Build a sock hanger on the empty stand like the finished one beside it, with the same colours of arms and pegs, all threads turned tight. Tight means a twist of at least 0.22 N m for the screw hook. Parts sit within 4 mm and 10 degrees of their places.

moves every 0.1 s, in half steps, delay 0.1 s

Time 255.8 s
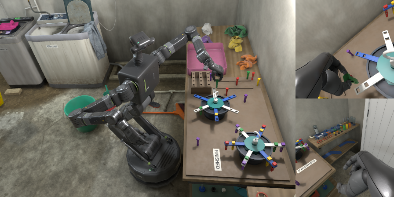C541 R468769468562576520531499405023t514520624i515574625m507543574r490541566l479540560e363760512 L594782601502600501401502516007t515469624i516440626m506454562r490458556l478458551e560727684

L493518494
hold
hold
hold
hold
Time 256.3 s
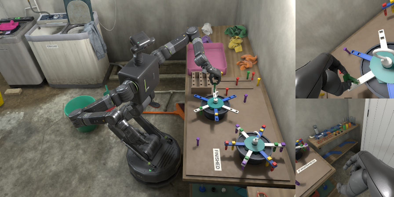C541 R468769468562576520531499405023t514520624i515574625m507543574r490541566l479540560e363760512 L591785599501600500401501513007t515469624i516440626m506454562r490458556l478458551e562727681

hold
L504500500
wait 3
L503502503502500499500
L503504503
L503510503
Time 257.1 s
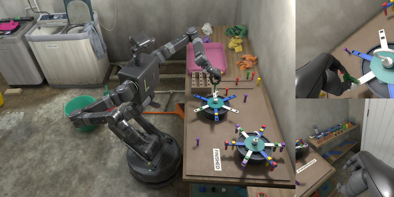C541 R468769468562576520531499405023t514520624i515574625m507543574r490541566l479540560e363760512 L592786599502600501401501513007t515469624i516440626m506454562r490458556l478458551e562727681

L503512501
L503514501
L502514499
L502522499
L502534499
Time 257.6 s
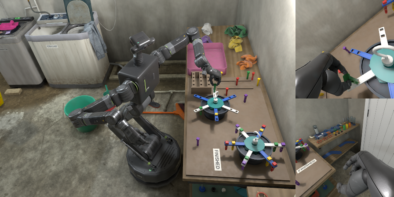C541 R468769468562576520531499405023t514520624i515574625m507543574r490541566l479540560e363760512 L592789599501600501401501513007t515469624i516440626m506454562r490458556l478458551e563729680

L503550501e506512493
L503558501
L502552499
L502542499
L503528501
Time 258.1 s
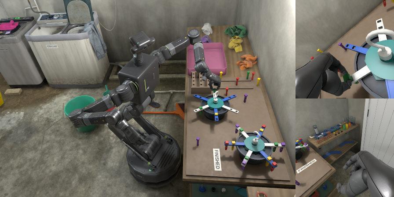C541 R468769468562576520531499405023t514520624i515574625m507543574r490541566l479540560e363761512 L592802599501600501401501513007t515469624i516440626m506454562r490458556l478458551e565733679

L503516501
L503506501
hold
hold
Lt501492498i502509497
Lt500497499i500503499
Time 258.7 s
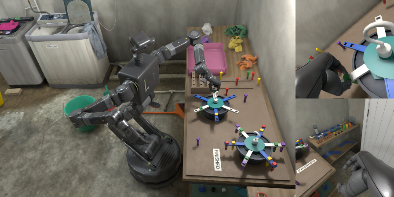C541 R468769468562576520531499405023t514520624i515574625m507543574r490541566l479540560e363761512 L592804599502600501401501513007t515469624i516440626m506454562r490458556l478458551e565734678

Lt500501500i500499500
L502498499t500501500
Lt500502500i500498500
Lt500502500i499498500
Lt500506500i499493500m500500502r500501502l500501501
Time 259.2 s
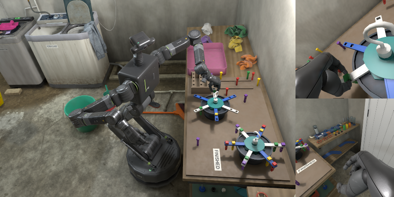C541 R468769468562576520531499405023t514520624i515574625m507543574r490541566l479540560e363761512 L592804599501600501401501513011t515472624i515438626m506454562r490458556l478458551e565734678

Li499493500m500503504r500503503l501503503
Lt500503500m500503506r500502506l501502505
Lm500501505l500501503
Lt500499500m500500504r500500503l500499504
Lr500500502l501501504
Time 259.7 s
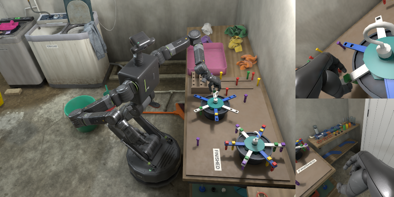C541 R468769468562576520531499405023t514520624i515574625m507543574r490541566l479540560e363761512 L592804599502600501401501513018t515476624i515430626m506457568r490460562l478460555e565734678

L501494502m500500502r500500502l501501504
L501472502m500500502r500500502
L508452499500498500500m500500502r500500502
L538452494500490500500m500500502r500500502e499478492
L574468492500480500500m500500502e508482469
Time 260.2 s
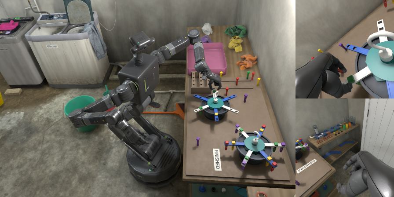C541 R468769469562576520531499405023t514520624i515574625m507543574r490541566l479540560e363761512 L593797599502600501401502512017t515476624i515430626m507457571r490460565l479461559e564733679

L600484488500472500500m500500502e514488458
L610498486500470500500m500499502e518494446
L610506486498468501500
L611512488498468501500
L609514489500468500500
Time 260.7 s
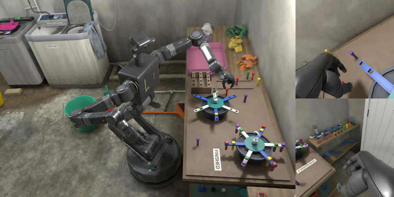C541 R469769468562576520531499405023t514520624i515574625m507543574r490541566l479540560e363761512 L620796596500600500401500484017t515476624i515430626m507457574r490460566l479461559e569731665

L607516490500470500500
L607518488499470498500e516522411
L600524488499472498500
L580532491499478498500
L554542495499484498500
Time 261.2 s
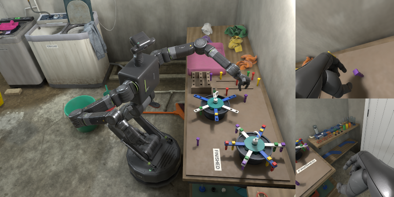C541 R469769468562576520531499405023t514520624i515574625m507543574r490541566l479540560e363761512 L643800593500600500407500463017t515476624i515430626m507457574r490460566l479461559e572736648

L530538500
L513528500
L503514501
hold
L500500504500498500500
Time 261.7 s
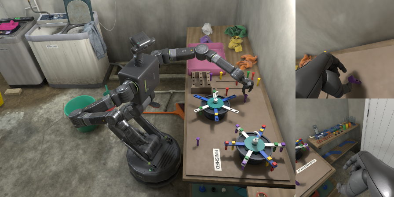C541 R469769468562576520531499405023t514520624i515574625m507543574r490541566l479540560e363761512 L648807592500600500409500458017t515476624i515430626m507457574r490460566l479461559e572743639

L501500502
hold
hold
L501516504
L500532504
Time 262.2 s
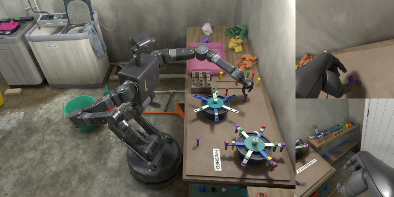C541 R469769468562576520531499405023t514520624i515574625m507543574r490541566l479540560e363761512 L648808592500600500410500457017t515476624i515430626m507457574r490460566l479461559e572743639

L500538504
L501526502498498501500
L501514502
L501506502
L501502502
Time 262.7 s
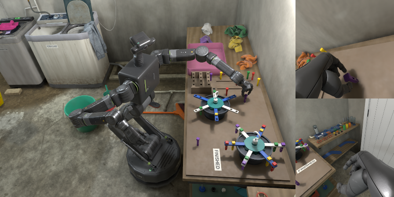C541 R469769468562576520531499405023t514520624i515574625m507543574r490541566l479540560e363761512 L648814592500600499410499456017t515476624i515430626m507457574r490460566l479461559e573747638

hold
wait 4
L499498503
hold
hold
hold
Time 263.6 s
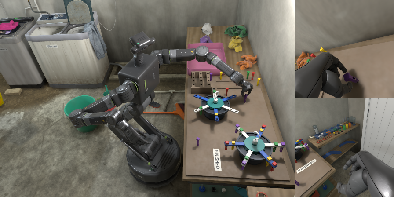C541 R469769468562576520531499405023t514520624i515574625m507543574r490541566l479540560e363761512 L648814593500600499410500456017t515476624i515430626m507457574r490460566l479461559e573747639

Lt500496500i501507499
hold
Lt500496500i500507499
Lt500496500i500504500
Li500503500
Lt500497500i500504500
Lt500499500i500501500
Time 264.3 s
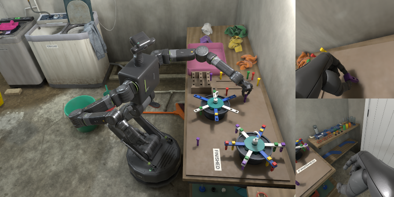C541 R469769468562576520531499405023t514520624i515574625m507543574r490541566l479540560e363761512 L648814593500600499410500456008t515470624i515439626m507457574r490460566l479461559e573747639

Lt501495498i501505498m500500499r500500499l500500499
Lt501490497i502509497m500500497r500500497l500500497
Lt501489497i502510497l501500497
L495486493500506500500m500500497r500500497
L487464482500514500500i501510497m500500497r500500497l501499497e499472509
L475442462500526500500m500500497e498458511
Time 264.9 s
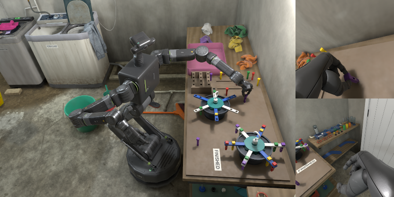C541 R469769468562576520531499405023t514520624i515574625m507543574r490541566l479540560e363761512 L647813592500600499409500459006t515469624i516439625m507456571r490460562l479461556e573744640

L463436446500538500500m500500497r500500497e497454514
L455436431500548500500m500500497r500500497l500500498
L454438428500552500500
L453436426500552500500m500500497r500499498l500500498
L453436426500550500500
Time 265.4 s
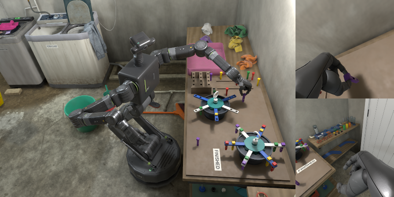C541 R469769468562576520531499405023t514520624i515574625m507543574r490541566l479540560e363761512 L637797576500600500400500494006t515469624i516440625m507456566r491460558l479460553e572735642

L454436428500550500500m500500497l500499499e493472494
L453438426500552500500m500499498r499499499e492472490
L450448425500554500500e494478483
L446470420501556502500
L450488425498554501500r500499499l500499499
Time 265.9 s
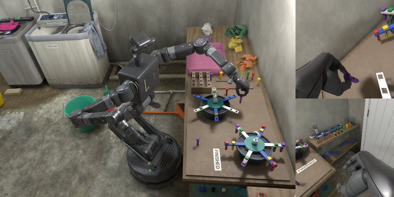C541 R469769468562576520531499405023t514520624i515574625m507543574r490541566l479540560e363761512 L625783557501600501408501538006t515469624i516440625m507455563r490459557l479459552e570730639

L459506436498546501500
L473516457498532501500
L488520479
L495516493500506500500
hold
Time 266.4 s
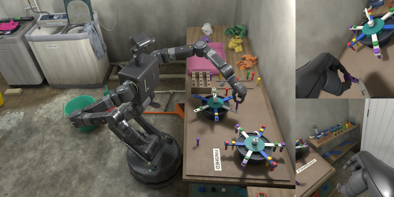C541 R469769468562576520531499405023t514520624i515574625m507543574r490541566l479540560e363761512 L617785545500600500422500563007t515469624i516440625m507455563r490458556l478458551e571733635

hold
hold
L505500502498498501500
L510502503498496501500
L508506504498496501500
L503506503
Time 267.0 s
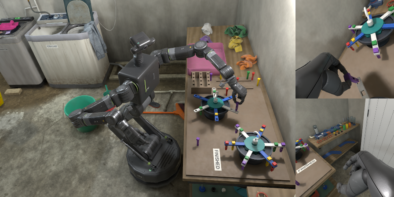C541 R469769468562576520531499405023t514520624i515574625m507543574r490541566l479540560e363761512 L618786545500600500422500562007t515469624i516440625m507455563r490458556l478458551e571734635

hold
L501502502
L501504502
L501510502
L501522502
